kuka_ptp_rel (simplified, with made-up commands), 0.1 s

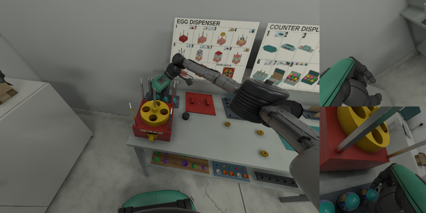R joints 80 18 -77 47 111 -75 -105, 602 -52 849, 23 12 -97, -50 87 -1, 13, tips 15 27 124, 15 66 126, 6 44 67, -10 40 59, -21 40 54. L joints 52 100 -30 105 104 -66 -5, 455 441 1088, 0 0 -100, -97 25 0, 13, tips 15 -27 124, 15 -67 126, 6 -43 74, -10 -40 66, -21 -39 60. Torso joints 246. Base. Head -6 41. Camera 136 -9 1296, 66 -8 -75, -11 -99 1

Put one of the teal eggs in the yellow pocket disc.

R: PTP_REL {A1 0.61, A2 0.96, A3 0.39, A4 1.98, A5 -0.23, A6 -0.17, A7 1.89}
R: GRIP(0.0)
R: SET_middle({middle_x 0.0, middle_y 0.0, middle_z -1.4})
R: SET_ring({ring_x 0.1, ring_y 0.8, ring_z -1.5})
R: SET_little({little_x -0.4, little_y 0.7, little_z -1.1})
L: GRIP(13.5)
